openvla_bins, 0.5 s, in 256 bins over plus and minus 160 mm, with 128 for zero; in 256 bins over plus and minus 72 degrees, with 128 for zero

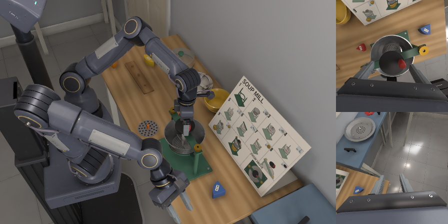R 44 299 959, 42 83 36, -68 55 -48, 42. L 68 38 1266, 0 65 76, 1 76 -65, 100. Base. Camera 1225, 0 -65 -76

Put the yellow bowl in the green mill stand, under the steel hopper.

128 128 128 128 128 128 98 157 75 130 131 146 123 232 128 128 128
